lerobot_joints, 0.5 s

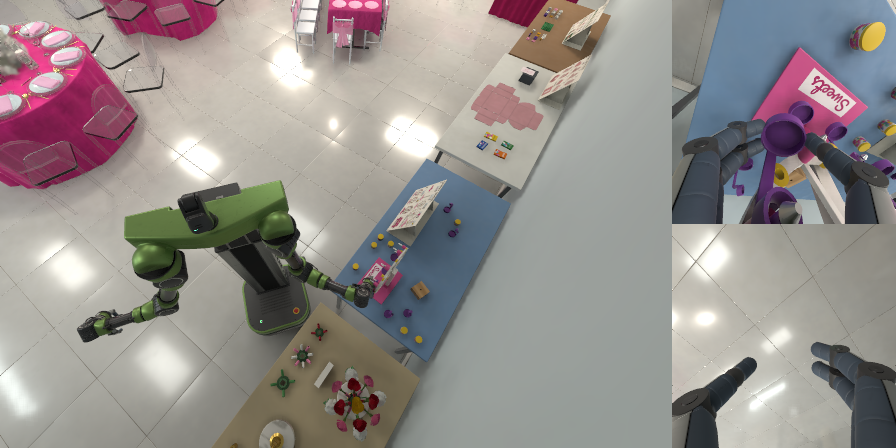R joints 85 23 72 -41 -91 -89, 51 -767 129, 0 -9 -100, 100 5 -1, 59, tips 0 -39 145, 12 37 146, -12 38 147. L joints 48 2 99 -53 -96 -79, 272 615 144, -4 32 -95, -88 44 18, 40, tips 0 30 145, 12 -28 146, -12 -27 146. Torso joints 669. Base. Camera 582 280 1746, -43 15 -89, 29 96 2
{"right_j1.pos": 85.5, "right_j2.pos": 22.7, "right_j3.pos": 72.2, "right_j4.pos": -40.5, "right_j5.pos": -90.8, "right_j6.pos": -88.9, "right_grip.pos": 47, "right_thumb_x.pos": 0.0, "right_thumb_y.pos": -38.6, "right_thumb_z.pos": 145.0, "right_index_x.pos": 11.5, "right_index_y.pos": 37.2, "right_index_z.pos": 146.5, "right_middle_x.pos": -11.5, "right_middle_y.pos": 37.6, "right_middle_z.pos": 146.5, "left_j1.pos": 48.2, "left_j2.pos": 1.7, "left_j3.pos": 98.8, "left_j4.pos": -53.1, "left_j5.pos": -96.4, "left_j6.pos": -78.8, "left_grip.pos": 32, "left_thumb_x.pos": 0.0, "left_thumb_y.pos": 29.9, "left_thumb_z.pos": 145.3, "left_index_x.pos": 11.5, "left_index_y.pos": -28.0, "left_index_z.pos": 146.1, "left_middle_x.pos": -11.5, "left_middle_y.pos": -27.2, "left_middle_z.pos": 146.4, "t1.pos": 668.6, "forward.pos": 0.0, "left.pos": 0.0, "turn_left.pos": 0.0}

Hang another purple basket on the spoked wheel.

{"right_j1.pos": 85.5, "right_j2.pos": 22.7, "right_j3.pos": 72.2, "right_j4.pos": -40.5, "right_j5.pos": -90.8, "right_j6.pos": -88.9, "right_grip.pos": 47, "right_thumb_x.pos": 0.0, "right_thumb_y.pos": -38.8, "right_thumb_z.pos": 145.0, "right_index_x.pos": 11.5, "right_index_y.pos": 37.9, "right_index_z.pos": 146.5, "right_middle_x.pos": -11.5, "right_middle_y.pos": 37.9, "right_middle_z.pos": 146.6, "left_j1.pos": 47.6, "left_j2.pos": 1.4, "left_j3.pos": 99.0, "left_j4.pos": -53.1, "left_j5.pos": -96.6, "left_j6.pos": -78.2, "left_grip.pos": 35, "left_thumb_x.pos": 0.0, "left_thumb_y.pos": 32.5, "left_thumb_z.pos": 145.4, "left_index_x.pos": 11.5, "left_index_y.pos": -30.6, "left_index_z.pos": 146.1, "left_middle_x.pos": -11.5, "left_middle_y.pos": -29.9, "left_middle_z.pos": 146.4, "t1.pos": 668.6, "forward.pos": -0.1, "left.pos": 0.1, "turn_left.pos": 0.0}
